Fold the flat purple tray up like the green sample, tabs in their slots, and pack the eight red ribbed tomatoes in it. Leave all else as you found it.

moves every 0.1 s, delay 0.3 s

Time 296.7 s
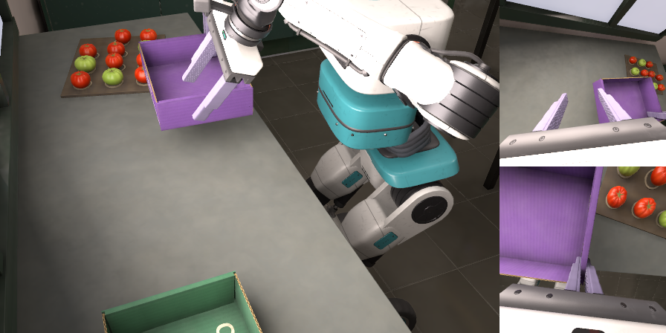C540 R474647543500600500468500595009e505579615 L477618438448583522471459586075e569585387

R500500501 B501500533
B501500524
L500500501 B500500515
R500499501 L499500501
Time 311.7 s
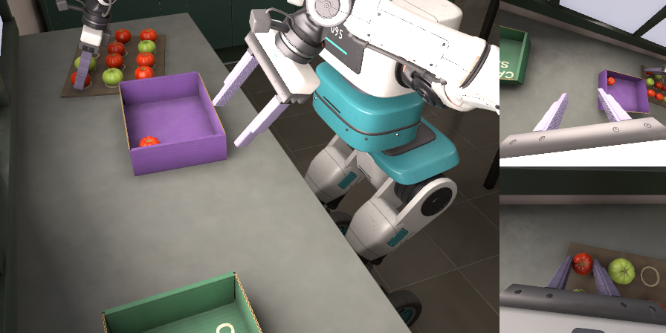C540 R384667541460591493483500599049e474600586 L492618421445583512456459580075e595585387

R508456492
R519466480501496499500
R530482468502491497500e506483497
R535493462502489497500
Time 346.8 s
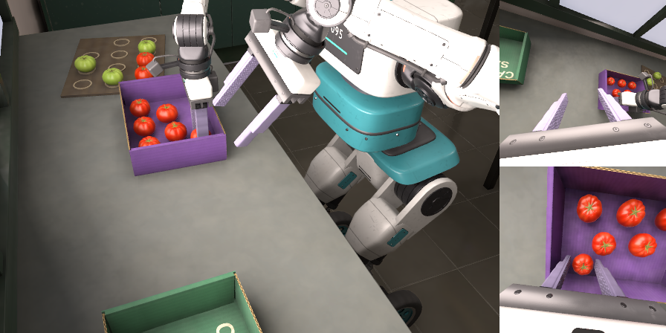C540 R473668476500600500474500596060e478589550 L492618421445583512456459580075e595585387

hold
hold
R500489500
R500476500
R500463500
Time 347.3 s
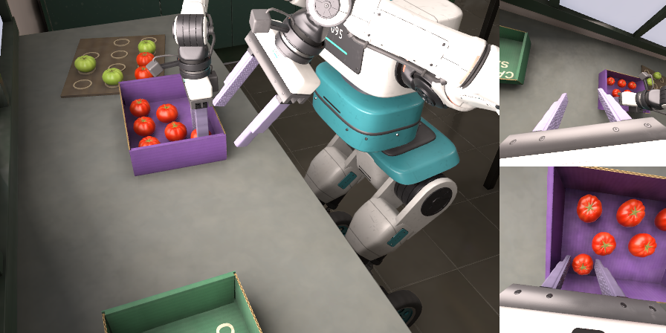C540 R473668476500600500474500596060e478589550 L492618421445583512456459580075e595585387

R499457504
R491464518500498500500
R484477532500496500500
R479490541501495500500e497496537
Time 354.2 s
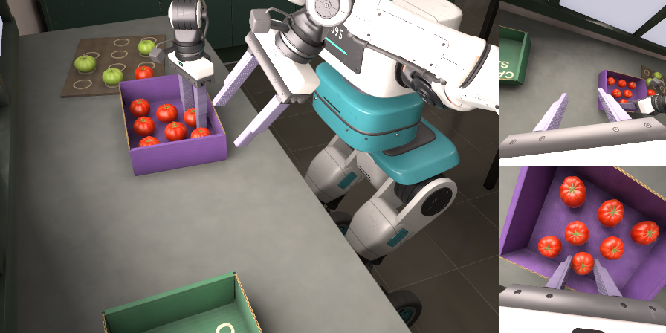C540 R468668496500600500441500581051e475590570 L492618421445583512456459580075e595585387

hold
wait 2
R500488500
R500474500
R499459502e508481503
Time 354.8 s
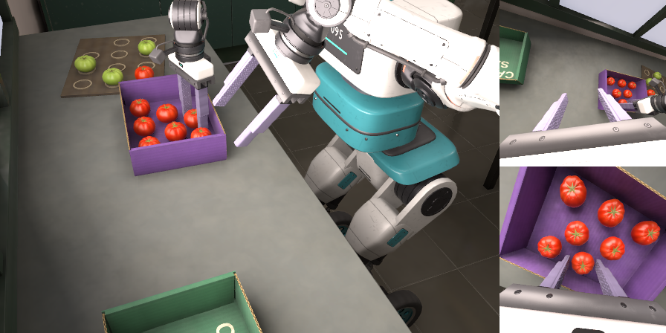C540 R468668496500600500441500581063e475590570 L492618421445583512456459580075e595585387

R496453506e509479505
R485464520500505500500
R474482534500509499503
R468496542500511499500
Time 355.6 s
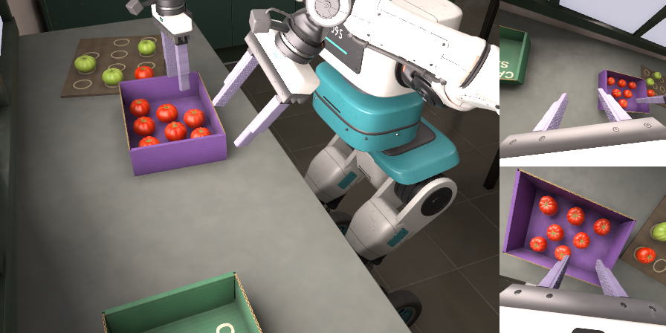C540 R456648511500600499453501588066e479584581 L492618421445583512456459580075e595585387

R467504544500512501500e505505520
R466503544500511501500e505506518
R468504543501510500503
R474504535501509500500
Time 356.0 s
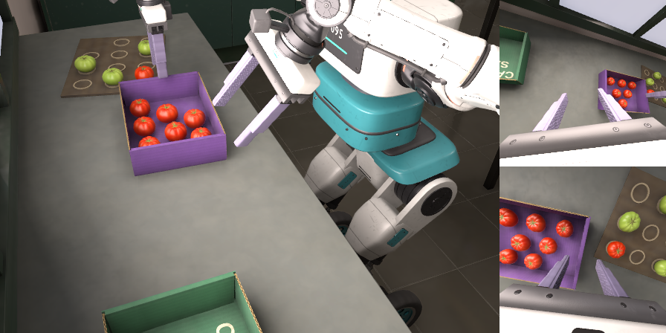C540 R441650531501600500469501595066e480588594 L492618421445583512456459580075e595585387

R481503526501507501500
R490501514
R496500504
hold
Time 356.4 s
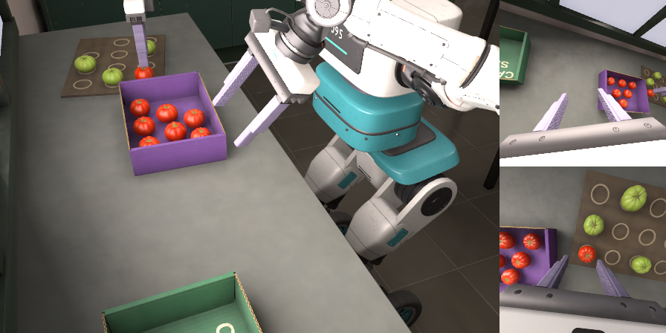C540 R428652549501600500484500599069e482591600 L492618421445583512456459580075e595585387

R500500499500500500500
hold
hold
R501508499
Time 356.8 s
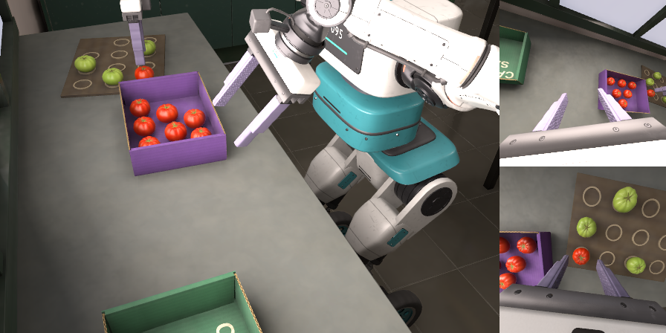C540 R427652550500600500484500599069e482591601 L492618421445583512456459580075e595585387

R501517499
R501525499
R502529499
R502526499
R501520499
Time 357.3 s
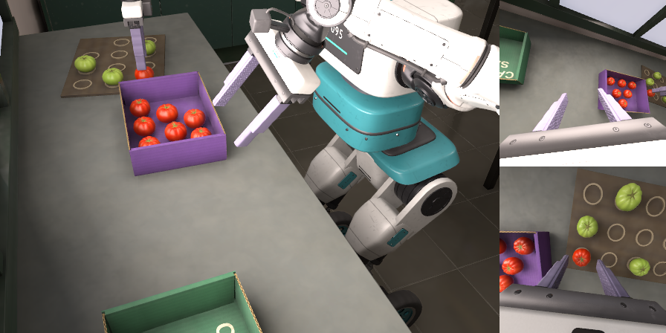C540 R427657549500600500484500599069e482592601 L492618421445583512456459580075e595585387

R501511499
hold
R500500500
R500500500500500500479
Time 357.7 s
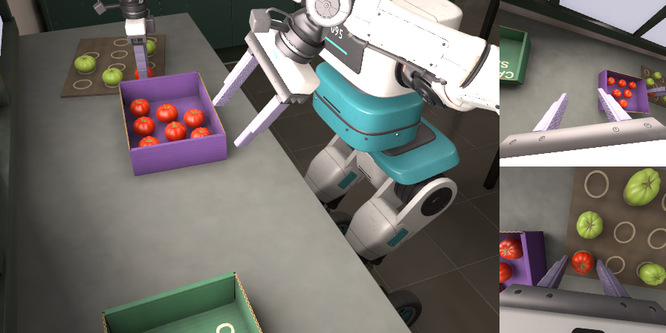C540 R428667549500600500484500599069e481597602 L492618421445583512456459580075e595585387

hold
hold
hold
hold
hold
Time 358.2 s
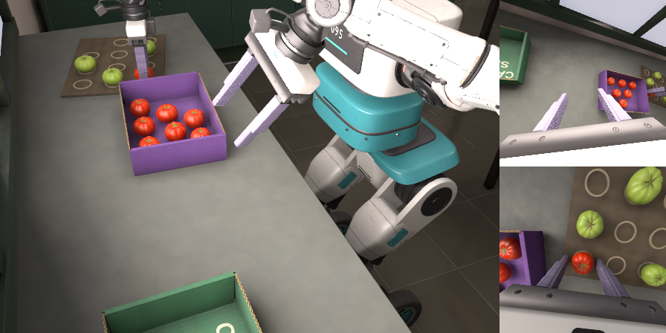C540 R428667549500600500484500599063e481597602 L492618421445583512456459580075e595585387

R500489500
R500477499
R502464497e503484496
R507458493
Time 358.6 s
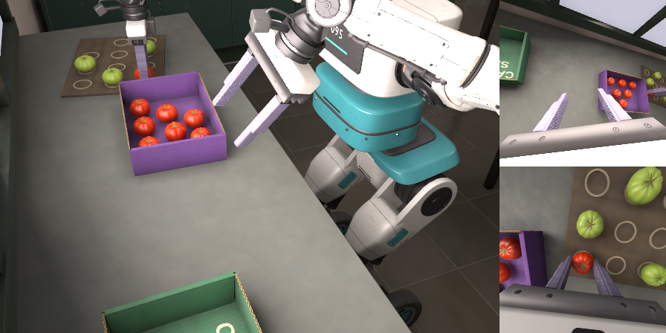C540 R428667549500600500484500599050e481597602 L492618421445583512456459580075e595585387

R517465483500498500500
R528478473500495500500
R534489467500494500500
R536495465500494500500
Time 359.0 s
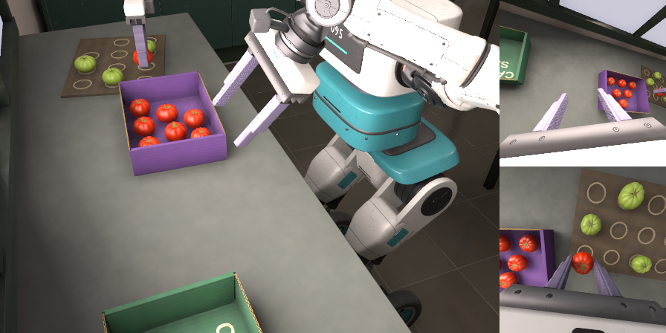C540 R430651547500600500484500599050e482591601 L492618421445583512456459580075e595585387

R536498464500494499500e499490487
R536499464500495499500
R536501465500495500500
R534506467499494500500
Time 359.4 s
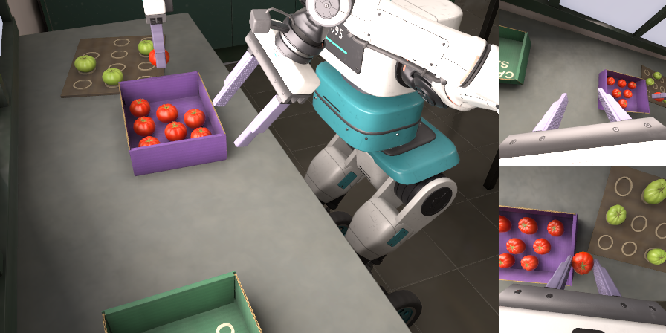C540 R445647532499600500475500597050e482587598 L492618421445583512455459580075e595585387

R523523478
R511539489500499499500
R503542497e494512497
R500535499
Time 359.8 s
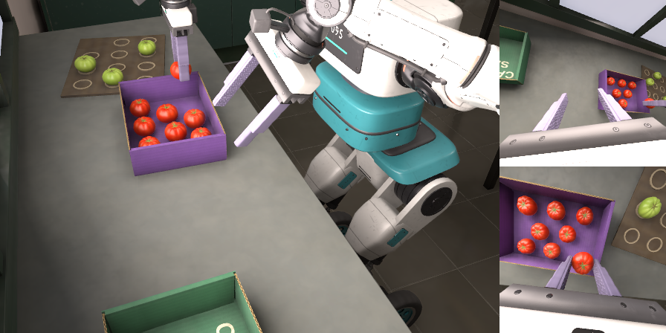C540 R460649518499600500467500595050e481584591 L492618420445583512456459580075e595585387

R500524500
R500516501499500500512
R500508500
hold
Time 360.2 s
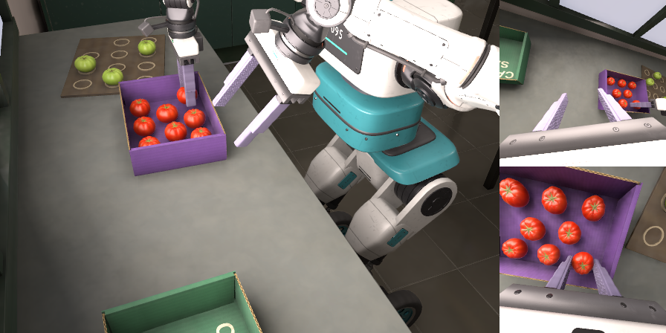C540 R462665516500600501467499595050e479588589 L492618420445583512456459580075e595585387

hold
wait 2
R500489500
R500478500
R500466500
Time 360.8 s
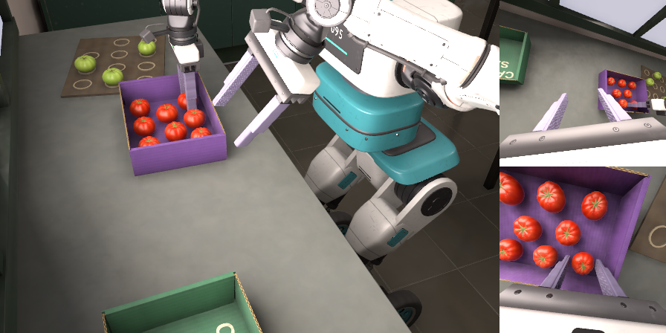C540 R462668516500600500467500595062e478590589 L492618421445583512456459580075e595585387

R500459500
R500462499499500503500
R499471499497500506500
R497478499494500510500
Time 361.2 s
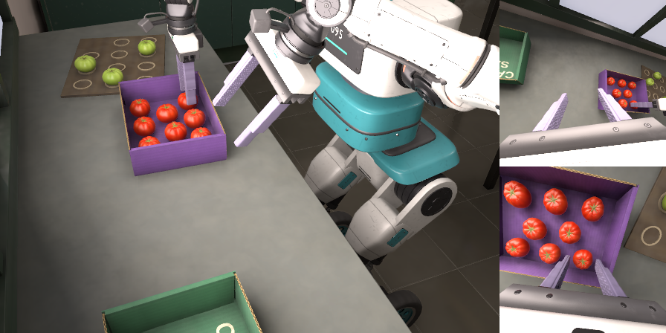C540 R461660516500600500467500595062e479587590 L492618421445583512456459580075e595585387

R496483498492500513500e511492519
R496485498492500514500
R496485498492500514500
R496486497492500513500
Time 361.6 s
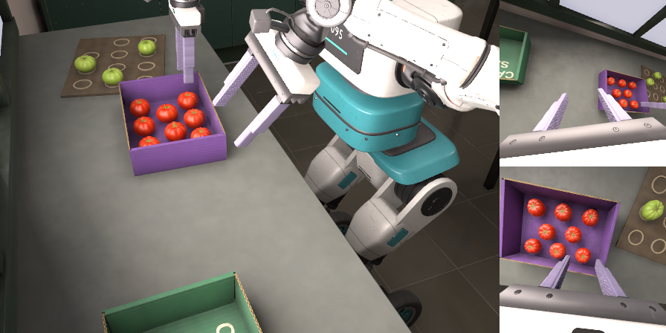C540 R461646516491599495467502594062e483583593 L492618420445583512456459580075e595585387

R497488498493500511538
R498493499496500506500
hold
hold
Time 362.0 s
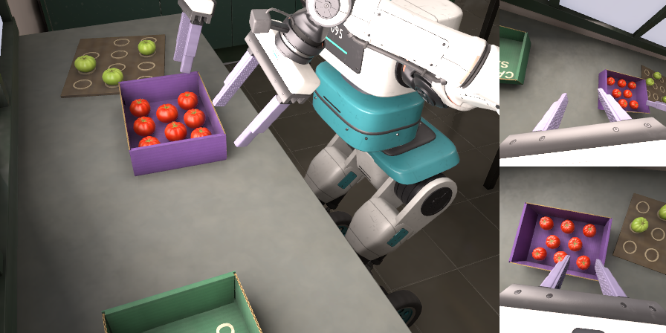C540 R459639515470594482466507594062e487581601 L492618421445583512456459580075e595585387

hold
hold
hold
R500500500
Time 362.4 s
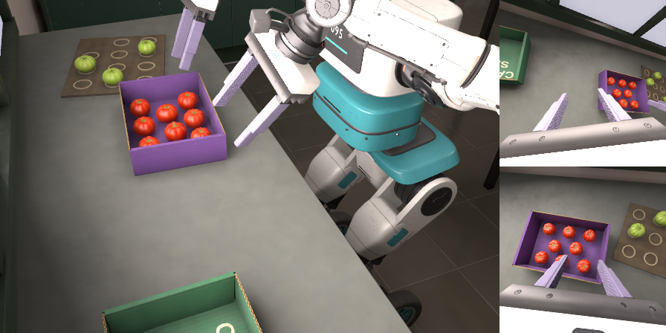C540 R459638514465591479466509594085e488581604 L492618420445583512456459580075e595585387

hold
hold
hold
hold
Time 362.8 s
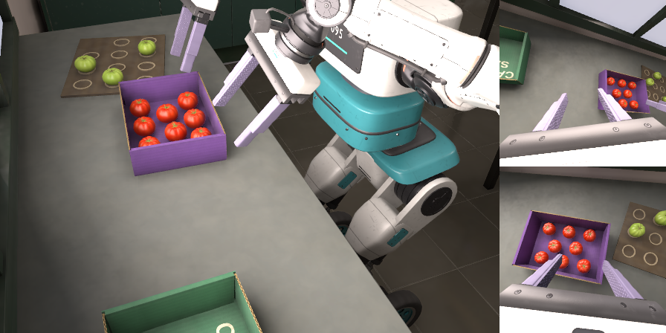C540 R459638515466592479466509594100e488581604 L492618421445583512456459580075e595585387

hold
hold
hold
hold
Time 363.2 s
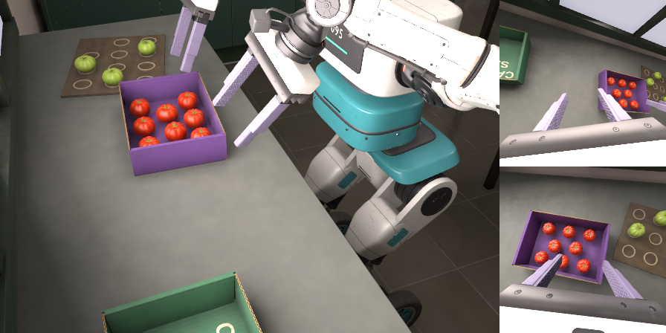C540 R459638515466592479466509594100e488581603 L492618421445583512456459580075e595585387

done
